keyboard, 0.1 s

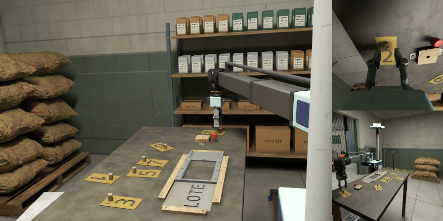R 226 397 1441, 0 100 0, -42 0 -91, 34. Camera 447, -1 22 98, 100 6 0

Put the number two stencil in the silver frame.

> f6 x1
